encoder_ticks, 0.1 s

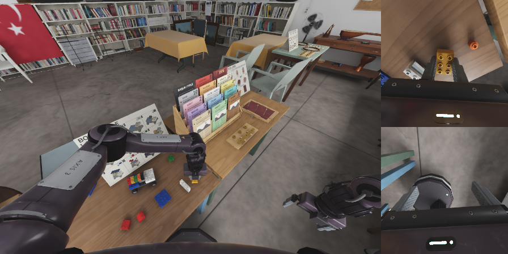R joints 62 109 -95 124 -58 -9 -39, 236 -451 104, -1 0 -100, -63 -77 0, 110. L joints 75 6 -107 80 -69 -12 -15, 419 -24 31, 0 0 -100, 2 -100 0, 30. Torso joints 764. Base. Head 0 46. Camera 135 -3 717, 70 0 -72, 0 -100 0
2753,3285,965,3454,1384,1943,1605,110,2898,2118,828,2959,1268,1912,1881,30,764,0,0,2048,2047,2568

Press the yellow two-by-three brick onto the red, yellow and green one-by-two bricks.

2753,3285,965,3454,1384,1942,1605,110,2929,2136,853,3005,1230,1924,1902,1,764,0,0,2048,2049,2570
